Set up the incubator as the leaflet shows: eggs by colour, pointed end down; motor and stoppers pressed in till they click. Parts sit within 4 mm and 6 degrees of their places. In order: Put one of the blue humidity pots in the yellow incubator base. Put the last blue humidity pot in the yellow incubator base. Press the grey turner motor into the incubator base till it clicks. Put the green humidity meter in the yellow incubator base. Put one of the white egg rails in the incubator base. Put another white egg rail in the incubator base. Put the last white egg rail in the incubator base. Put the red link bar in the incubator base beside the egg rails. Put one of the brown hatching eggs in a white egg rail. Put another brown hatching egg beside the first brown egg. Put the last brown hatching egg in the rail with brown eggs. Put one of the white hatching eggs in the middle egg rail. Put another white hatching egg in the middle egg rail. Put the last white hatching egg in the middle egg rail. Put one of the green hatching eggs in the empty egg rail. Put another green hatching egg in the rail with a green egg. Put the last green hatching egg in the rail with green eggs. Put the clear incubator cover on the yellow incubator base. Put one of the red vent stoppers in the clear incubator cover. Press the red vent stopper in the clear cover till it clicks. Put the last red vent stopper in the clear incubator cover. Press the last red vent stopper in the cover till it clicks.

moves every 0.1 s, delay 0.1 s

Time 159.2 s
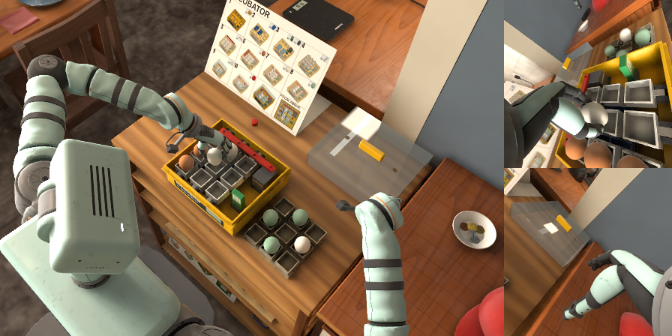C557 R574738367500600500568500573080t512491603i518587605m503588605e554717279 L474757427500600500400500495035t513486604i518438605m503439605e382689437

L499508499500501496500
L499510499
L499510499
L499510499
L499510500
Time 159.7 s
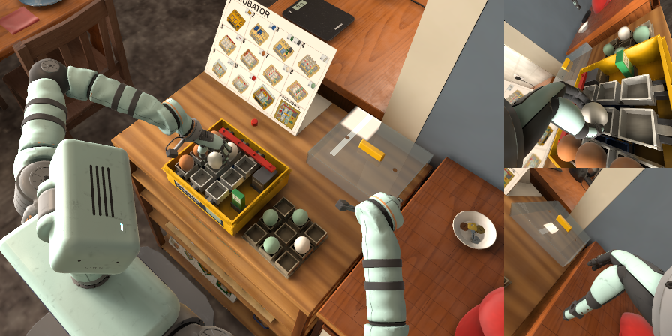C557 R574738367500600500568500573080t512491603i518587605m503588605e554717279 L474763427504600500400504496035t513486604i518438605m503439605e381694437

L499507499
L499504499
L499501499
Lt500488498
hold
